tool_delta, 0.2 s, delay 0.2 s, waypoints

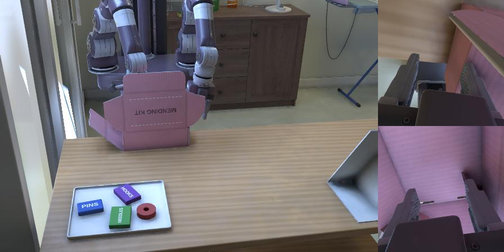R -174 679 1340, -1 100 1, 18 2 -98, 62. L 31 666 1379, -16 99 -3, -97 -17 -17, 57. Base. Camera 1514, 0 46 89, 100 -1 0

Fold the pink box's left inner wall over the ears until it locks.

R499499504501501500499 L500500521514499500491 B500500500
